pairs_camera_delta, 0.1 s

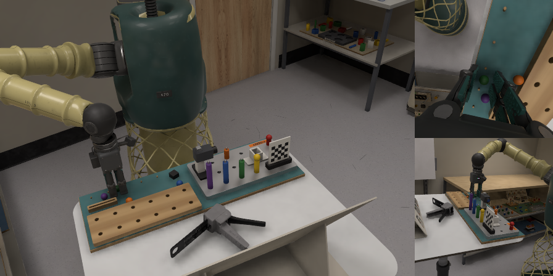R -265 139 1118, 5 81 59, 39 52 -76, 34. Camera 785, -6 -81 -59

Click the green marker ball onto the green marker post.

position x=+0 y=+0 z=+0 rotation rx=+0.0 ry=+0.0 rz=-0.1 grip=-26
